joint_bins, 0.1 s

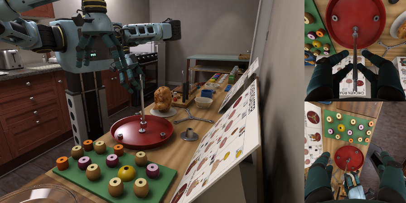R joints 105 48 -82 104 105 -106 -149, 443 -186 1126, 0 0 -100, -88 -47 0, 112, tips 19 -66 131, 19 66 131, -19 66 131, -19 -66 131. L joints 96 12 -93 115 71 -99 28, 399 -14 1007, 42 12 -90, -27 96 0, 29, tips 19 22 131, 19 -22 131, -19 -11 132, -19 11 132. Torso joints 709. Base. Camera 929 -463 1197, -66 67 -34, 71 70 -2

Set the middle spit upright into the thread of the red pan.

128 128 128 128 128 128 128 255 128 128 128 128 128 128 128 128 128 128 128 128 127 127 126 128 126 128 129 65 128 128 128 128 128 128 128 128 128 128 128 128 128 128 128 128
